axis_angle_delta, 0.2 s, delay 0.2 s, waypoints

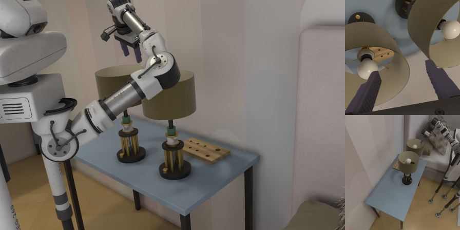R 387 475 553, 4 43 -90, -73 63 27, 68. Base. Camera 658 -878 802, -9 93 -35, 99 7 -8

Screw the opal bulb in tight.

done
